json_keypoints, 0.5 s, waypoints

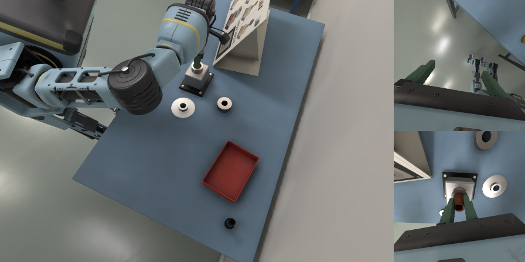R 521 -31 971, -1 0 -100, -11 -99 0, 22. L 301 384 1082, 0 0 -100, 0 -100 0, 110. Base. Camera 526 -622 1616, 0 44 -90, 100 3 2
{"right": {"points": [521.7, -31.6, 1091.3, 523.0, -10.4, 971.4, 518.3, -51.7, 971.2]}, "left": {"points": [301.3, 383.9, 1202.4, 301.3, 319.0, 1082.4, 301.2, 449.0, 1082.4]}, "base": [0.0, 0.0, 0.000]}

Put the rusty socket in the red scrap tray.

{"right": {"points": [523.0, -37.8, 1139.5, 524.0, -20.4, 1019.6, 519.9, -53.8, 1019.4]}}
